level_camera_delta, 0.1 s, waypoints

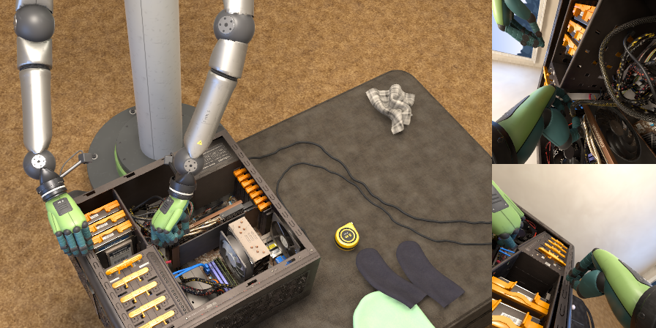R -290 1531 820, 25 90 -37, 47 -45 -76, 0, tips 11 46 121, 22 48 125, 3 54 126, -13 51 122, -27 53 110. L -86 1601 873, 33 87 -37, 82 -7 56, 6, tips 20 -31 106, 19 -60 108, 6 -45 63, -10 -43 56, -22 -42 51. Camera 2211, 4 82 57, 100 -5 0

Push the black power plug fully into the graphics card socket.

R500501498500500500500t501500500i500499499m500498499r500500500l500500500 L504500500498501501494t499480489i503520488r500500500l501501501
